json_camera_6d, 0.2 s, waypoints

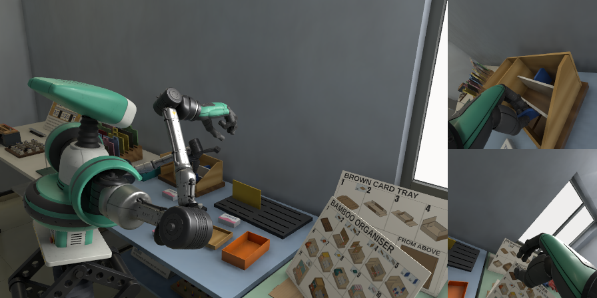R 6 -46 1181, 42 74 54, 74 -61 27, 18, tips 15 30 124, 24 63 125, 7 63 125, -10 41 66, -21 39 59. L -147 123 1925, -6 90 43, 28 43 -86, 1, tips 15 -37 124, 24 -53 125, 7 -54 125, -10 -43 56, -22 -42 51. Base. Camera 1605, 1 -94 -33
{"right": {"position": [0.006, -0.046, 1.181], "rotation": [-0.525, -0.286, 0.802, 0.743, -0.614, 0.267], "gripper": 0.018, "thumb": [0.015, 0.030, 0.124], "index": [0.024, 0.063, 0.125], "middle": [0.007, 0.063, 0.125], "ring": [-0.010, 0.041, 0.066], "little": [-0.021, 0.039, 0.059]}, "left": {"position": [-0.147, 0.123, 1.925], "rotation": [0.959, -0.064, 0.277, 0.277, 0.431, -0.859], "gripper": 0.001, "thumb": [0.015, -0.037, 0.124], "index": [0.024, -0.053, 0.125], "middle": [0.007, -0.054, 0.125], "ring": [-0.010, -0.043, 0.056], "little": [-0.022, -0.042, 0.051]}, "base": [0.000, 0.000, 0.000]}

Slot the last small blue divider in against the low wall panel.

{"right": {"position": [0.004, -0.046, 1.181], "rotation": [-0.523, -0.292, 0.801, 0.747, -0.609, 0.266], "gripper": 0.018, "thumb": [0.015, 0.031, 0.124], "index": [0.024, 0.064, 0.125], "middle": [0.007, 0.063, 0.125], "ring": [-0.010, 0.041, 0.066], "little": [-0.021, 0.040, 0.059]}, "left": {"position": [-0.147, 0.124, 1.926], "rotation": [0.892, -0.129, 0.433, 0.446, 0.411, -0.795], "gripper": 0.000, "thumb": [0.017, -0.050, 0.120], "index": [0.022, -0.046, 0.123], "middle": [0.006, -0.048, 0.122], "ring": [-0.010, -0.042, 0.056], "little": [-0.021, -0.041, 0.051]}, "base": [0.000, 0.000, 0.000]}
